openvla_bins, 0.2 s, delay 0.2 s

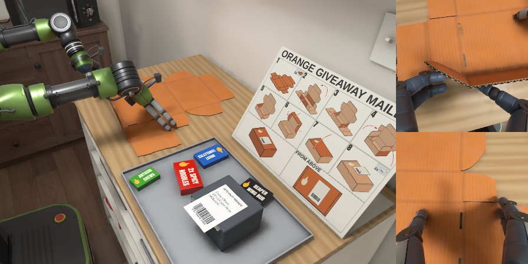R -126 -59 1055, 46 53 72, 52 50 -70, 126, tips 0 -76 145, 12 74 147, -12 74 147. L -345 -167 1166, 41 63 65, 21 63 -74, 48, tips 0 33 130, 12 -32 131, -12 -32 130. Base. Camera 624, 1 -79 -62

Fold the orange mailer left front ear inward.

128 128 128 128 128 128 238 128 128 128 128 128 128 128 128 128 136 133 118 135 145 140 96 128 128 128 128 128 128 128 128 128 128 128 128
